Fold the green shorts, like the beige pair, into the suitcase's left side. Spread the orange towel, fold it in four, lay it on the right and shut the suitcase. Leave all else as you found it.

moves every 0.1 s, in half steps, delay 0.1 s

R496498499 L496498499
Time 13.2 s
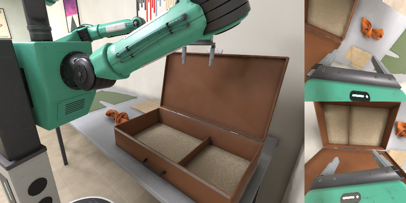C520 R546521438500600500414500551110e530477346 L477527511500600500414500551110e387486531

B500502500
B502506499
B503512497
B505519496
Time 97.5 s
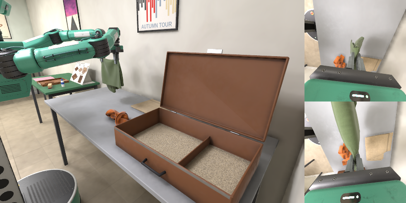C520 R429535567500600500571500570007e425502476 L393535602500600500571500571008e300486606

B500499500
B499495500
B498489500
B498482500
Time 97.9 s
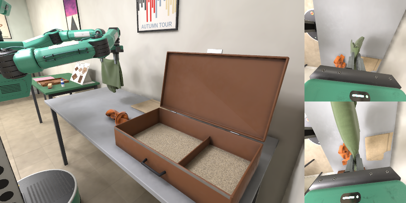C520 R429535566500600500571500570007e425502475 L393535602500600500571500571008e300486605

B497475500
B496468501
B495462501
B494457500
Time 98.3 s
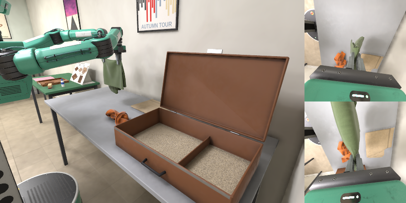C520 R438535555500600500571500571007e434502464 L402535590500600500571500571008e309486594

B493451500
B493447501
B492443501
B491438500
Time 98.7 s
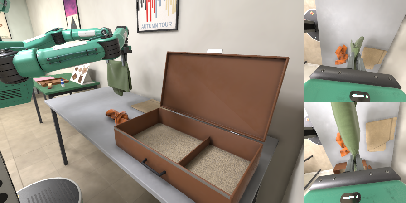C520 R449535540500600500571500571007e444502451 L413535575500600500570500571008e318486581

B491434500
B491431500
B491429501
B491428501
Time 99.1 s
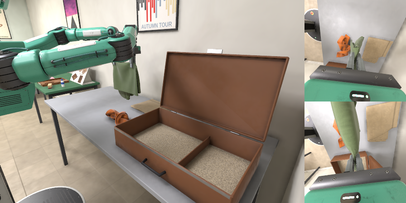C520 R467535517500600500571500571007e461502429 L431535552500600500570500571008e335486559

B490428501
B490427500
B490427500
B491428501
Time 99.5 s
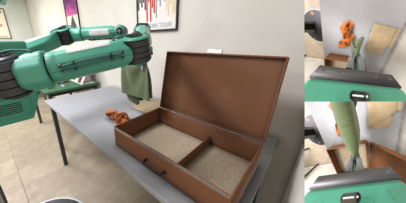C520 R489535489500600500571500571007e485502398 L452535524500600500570500571008e359486527

B491431501
B491433500
B491435500
B491438501
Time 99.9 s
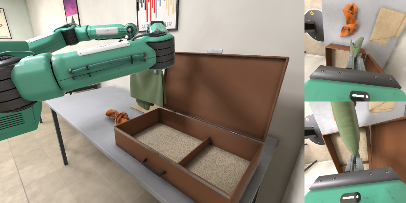C520 R505535468500600500570500571007e499502381 L469535504500600500570500571008e373486510

B492443501
B493448500
B494452500
R496498501 B494458500
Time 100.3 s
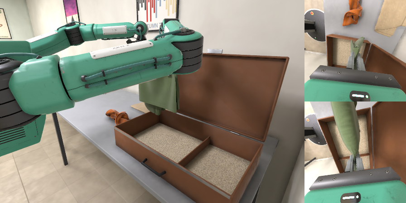C520 R521535447500600500570500571007e518502357 L485535482500600500570500571008e391486486

B495463500
B496470501
B497476501
B498483500
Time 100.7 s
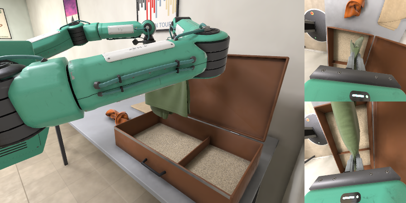C520 R529535436500600500570500571007e526502346 L493535472500600500570500571008e399486475

B499490500
hold
hold
hold
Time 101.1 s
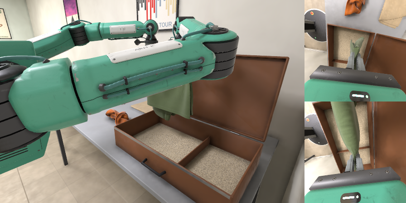C520 R531535435500600500570500571007e528502344 L494535470500600500570500571008e401486473

hold
hold
hold
hold
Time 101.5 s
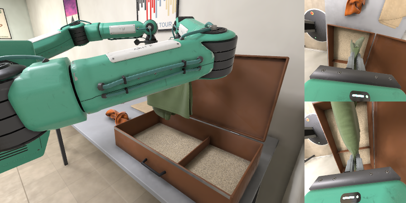C520 R531535435500600500570500571007e528502344 L494535470500600500570500571008e401486473

hold
hold
hold
hold
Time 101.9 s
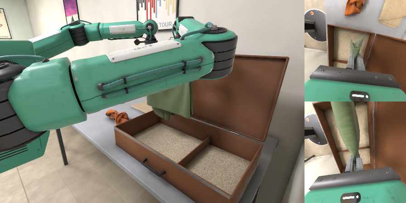C520 R531535435500600500570500571007e528502344 L494535470500600500570500571008e401486473

hold
hold
hold
hold
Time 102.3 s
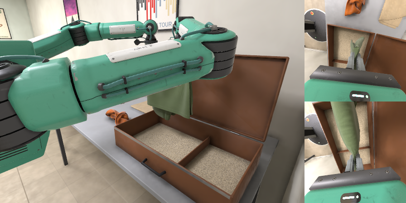C520 R531535435500600500570500571007e528502344 L494535470500600500570500571008e401486473

hold
hold
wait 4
R500504500 L500506502
R505514505502500498500 L505514505502500498500
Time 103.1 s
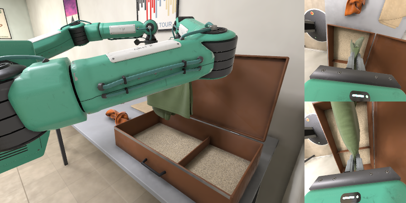C520 R531536435500600500570500571007e528502344 L494536470500600500570500572008e401486473

R510524508503500497500 L510524508503500497500
R512530511503500497500 L512530511503500497500
R514538513503500497500 L514536513505500495500
R514544513505500495500 L514540513505500495500
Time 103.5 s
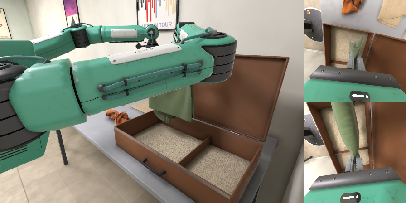C520 R533542437502600502570497571007e528504345 L497542472502600502570497571008e402489473

R514544511505500495500 L514544511505500495500
R512542509505500495500 L514544511505500495500
R510544510505500495500 L512544511503500495500
R508542510505500495500 L508542512503500495500
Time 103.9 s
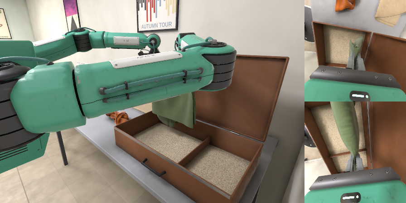C520 R537552440505600506571492570007e529509345 L501552475505600506570493571008e404493473

R509544508503498495500 L506544509505500495500
R507544508503498495500 L507544508505500495500
R505546507505500497500 L507544506505500495500
R503546505505500497500 L505546507
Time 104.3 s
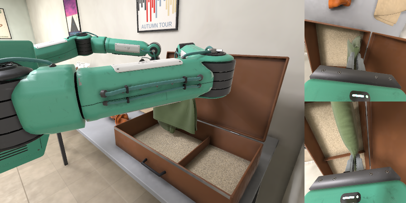C520 R539562442509599508570488571007e529514345 L503562478508599509570488570008e405498474

R503546503503500497500 L503546505503500497500
R503546503503500497500 L501546504503500497500
R502546502 L500546502503500497500
R498548500502500498500 L498546500503500497500
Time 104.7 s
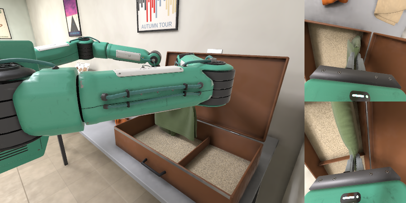C520 R541574443511599510570485570007e529521344 L504574479510599511570485570008e406505475

R496546499503500497500 L497546497
R493546494 L495546495501500496500
R493538494 L493540494
R493532494 L491534496
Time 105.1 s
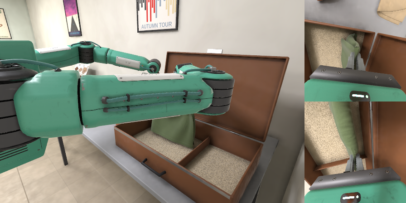C520 R540584443512599511570484570007e529525343 L504584478512599512570483570008e406510476

R493524494502498498500 L491524494
R493516494 L493516494502500498500
L495508497
R496500499
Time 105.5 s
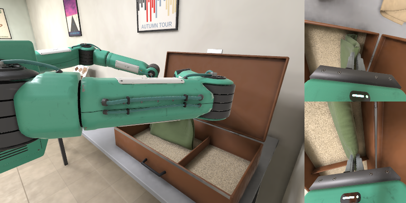C520 R539588442512598512569483570007e530528342 L503589477512598513570482569008e406511476

hold
hold
L498496498
hold
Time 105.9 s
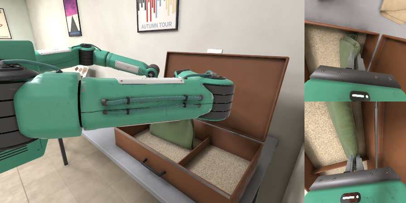C520 R539589442512598512569483570007e530528342 L503589478512598513570482569008e406512476

R498496498 L498496498
L500496498
hold
R498498498
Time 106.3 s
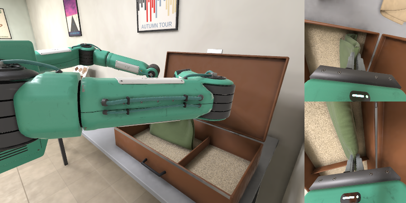C520 R539588442512598512569483570007e530528342 L503588477512598513570482569008e406512476

hold
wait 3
R498496500 L496496499
R498490500 L496490499
R498480500 L498480500
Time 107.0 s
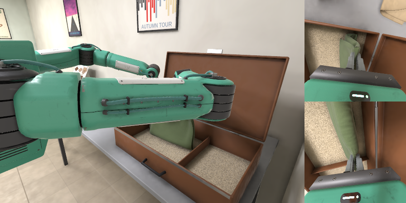C520 R540588442512598512569483570007e530527342 L503588477512598513570482569008e406511476

R498470500500500500500 L498472498
R498464500 L500464498
R500460500 L500460500498500502500
R502456500498500500500 L502456502
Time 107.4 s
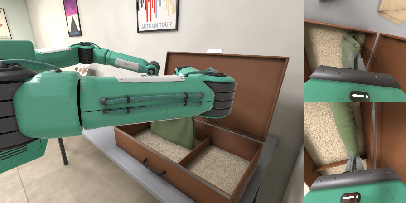C520 R540584442512599512569483570007e530525342 L504583477512598512570482569008e406509476

R503456503 L503458503
R503458505500500502500 L503458503
R505460505 L505458505
R509458508 L508456510500498500500
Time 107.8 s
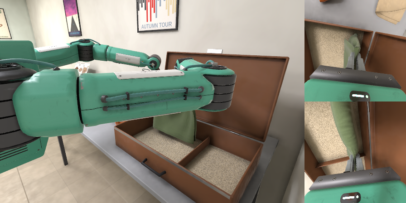C520 R541575443511599511570484570007e530521343 L505575478511599511570484570008e406505475

R514456513 L512460513
R517460516 L517462516
R517474518 L519474518
R517492518 L519490518
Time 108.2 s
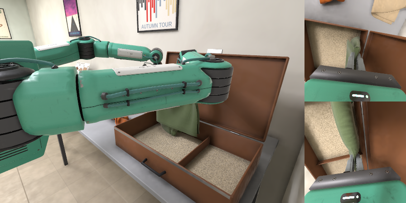C520 R545566446511599511570484570007e528517348 L509566481511599511570484570008e410503472

R518512520 L517512518
R516528520 L517528518
R512536513 L512538513
R505538505500500498500 L505538507
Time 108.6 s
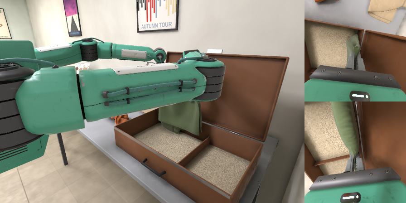C520 R549570450511599511570484570007e526519352 L513570485511599511570485570008e414508469

R500536500 L498536502502500498500
R496534499 L496534499
R495536497 L495536497
R493538494502500498500 L493538494500500498500
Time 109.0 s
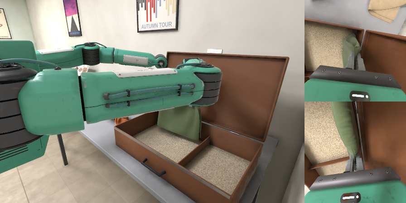C520 R549579451511599511570484570007e526524353 L513578486511599512570484570008e415512469

R493534492 L493534494
R491528492500500498500 L491528494
R491520494 L491522494500500498500
R493514496 L491514494
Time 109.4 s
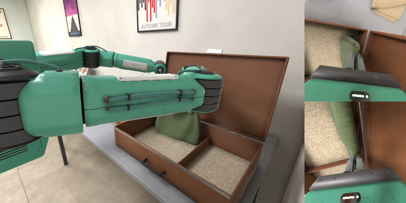C520 R548586449512599512570483570007e526527351 L512586485512599512570483570008e414515470

R495506497
hold
hold
hold
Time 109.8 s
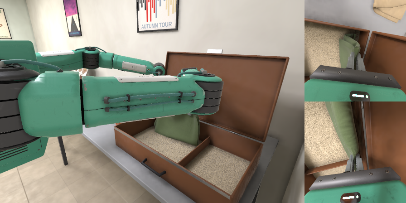C520 R548588449512599512570483570007e526528350 L512588485512599512570483570008e413515470

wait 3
R491498494 L491498494
R486498487502500498500 L484498486502500498500
R480496479 L477496481e488488510
R475496474502500498500 L474496476
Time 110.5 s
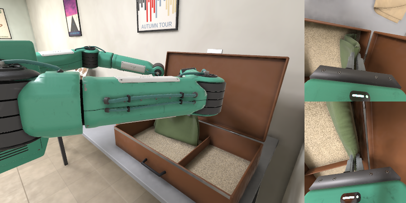C520 R546588447513598513570482569007e528528347 L509588482513598513570482569008e411513472

R469496471502498498500 L469498473500500498500
R468498469503498497500 L467498471503500497500
R466498468 L465498470
R466498468500500498500 L466498468502500498500
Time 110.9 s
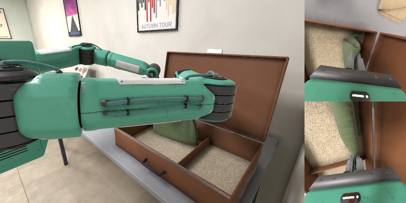C520 R539588441515598515569479570007e531528340 L503588476514598515569480569008e405510476

R468500469502500498500e507498475 L466500468
R468504469502500498500e507498475 L466502468501500496500
R466506468502500498500 L466506468
R465508470502500498500 L466510468502500498500
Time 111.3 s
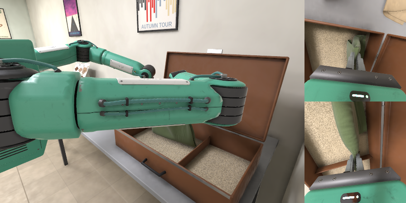C520 R533589434516597516569477569007e533527333 L496589469516597515569478569008e400507479

R467510471502500498500 L467508471
R470512469500500498500 L467512471502500498500
R469514471 L469514471
R471516471 L469516471
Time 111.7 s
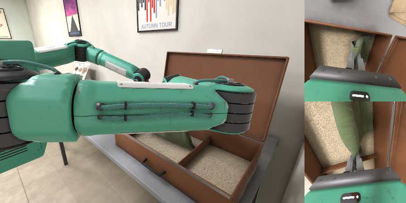C520 R526592428517597517569476569007e534529328 L490592463517597517569476568008e398506481

R471520471 L471520473e495504503
R471524473 L471524473e498504502
R471526473 L473526474
R473526474 L473526474498498500500
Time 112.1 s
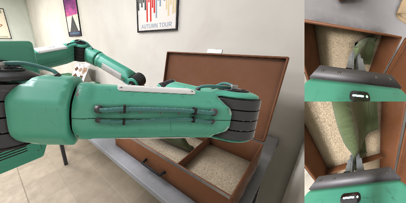C520 R521597423517597517569476569007e534531325 L485596458517597517569476568008e397507481

R474526476498500502500 L472528476498498502500
R474530476497500503500 L474528476497500503500
R474532476497500503500 L474532476
R476532477497500503500 L476534477496500501500e490550510
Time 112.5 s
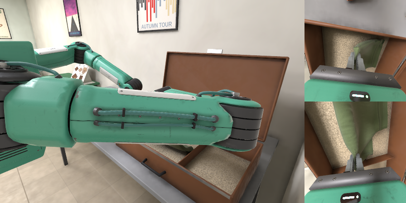C520 R516604417515598515569479569007e534535321 L479604452515598516569478569008e397510482

R476532479497500503500 L478532479495500503500e485570513
R477534481495500503500 L477534483495500503500e488568508
R479536481495498503500 L479536481495500503500e491550504
R481536482495498505500 L479536481495500505500
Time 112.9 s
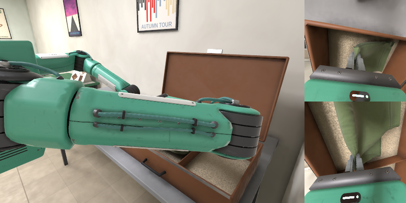C520 R511612413513598512569482570007e533538320 L475612448513598512569483570008e394523484

R483532484495500505500 L483532484495500505500
R486526489495500505500 L486528487497500503500
R490520492 L490520492497500503500
R491514494498500502500 L491514494
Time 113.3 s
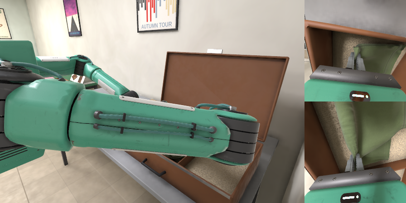C520 R509618410509599509570487570007e533541320 L473618446510599510570486570008e394527484

R493506494 L495506495
hold
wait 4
L498498502
hold
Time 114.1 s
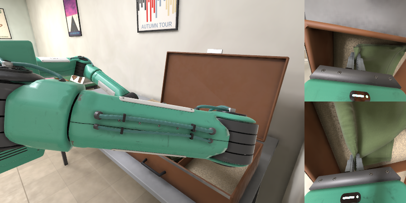C520 R508620410509599508570488570007e533542320 L472619445509599509570487570008e394528484

hold
hold
R498498500500500500511 L498500500500500500510
hold
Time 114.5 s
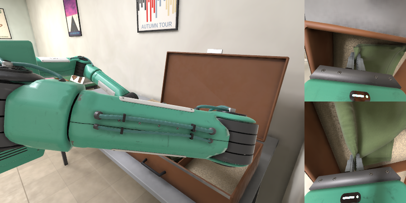C520 R508620410509599509570488570017e533542320 L472620445509599509570487570014e394528484

L496498499
hold
hold
hold
hold
hold
L498498500
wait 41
R498498500500500500512 L498498500500500500512
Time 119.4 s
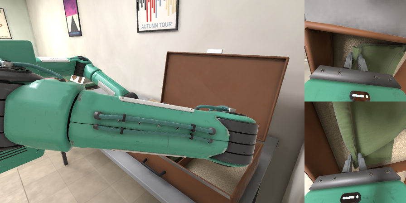C520 R508620410509599508570488570018e533542320 L472620445509599509570487570018e394528484

hold
hold
hold
R495498497 L495498497498500502500
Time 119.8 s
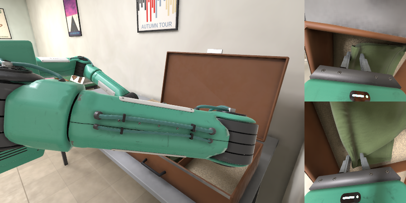C520 R508620410509599508570488570030e533542320 L472620445509599509570488570030e394528484

R491498492497500503500 L488496489495500505500
R488496489495500505500 L484492486492500509500
R486494487492500509500 L483486484490502510503
R486488489492500509503 L486464489490506510510
